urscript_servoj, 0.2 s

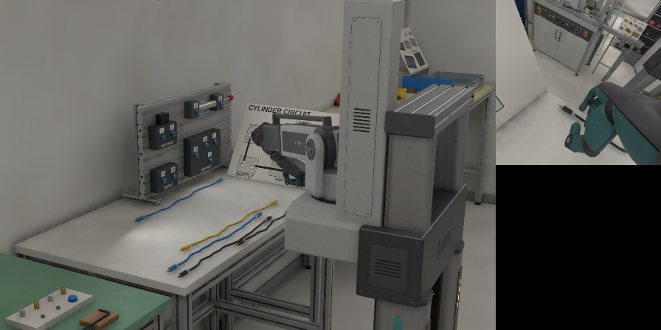R joints 45 80 157 -35 -95 139, 391 -516 46, 4 -27 -96, -100 -5 -3, 10, tips 17 27 104, 18 68 105, 7 36 86, -9 31 78, -18 32 70. Torso joints 697. Base. Camera -574 1740 809, 44 -86 -27, -89 -46 0
servoj([0.7826, 1.3985, 0.157, -0.6164, -1.6653, 2.4315])
rq_move(227)
set_thumb([0.017, 0.027, 0.104])
set_index([0.018, 0.068, 0.105])
set_middle([0.007, 0.036, 0.086])
set_ring([-0.009, 0.031, 0.078])
set_little([-0.018, 0.032, 0.070])
set_torso([0.697])
set_base([0.000, 0.000, 0.0000])

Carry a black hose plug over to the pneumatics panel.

servoj([0.7810, 1.3781, 0.164, -0.6198, -1.6883, 2.4880])
rq_move(228)
set_thumb([0.018, 0.027, 0.104])
set_middle([0.006, 0.036, 0.087])
set_little([-0.018, 0.032, 0.071])
